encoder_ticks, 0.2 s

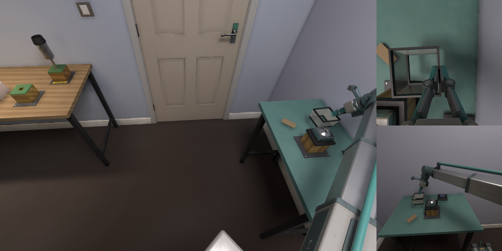R joints -4 90 237 221 19 -73 129, 1024 143 128, 26 34 -91, 80 -61 0, 3. Torso joints 650. Base. Camera 8 225 834, 43 45 -78, 72 -69 0
2001,3068,237,221,2267,1213,3511,3,650,0,0,2048

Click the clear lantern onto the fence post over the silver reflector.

2003,3118,227,211,2261,1168,3535,0,650,0,0,2048
